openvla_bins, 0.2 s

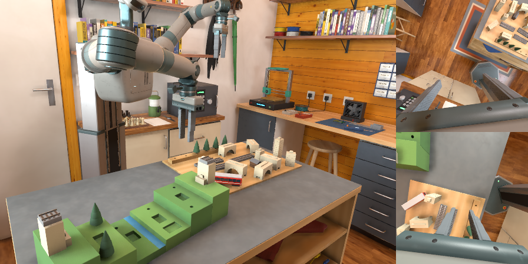R -46 20 1081, -4 96 29, -68 -24 69, 41. L 122 -431 1554, -4 96 29, -35 26 -90, 128. Base. Camera 470, 4 -96 -29

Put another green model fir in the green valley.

142 129 163 128 130 128 82 128 128 128 128 128 128 255 128 128 128
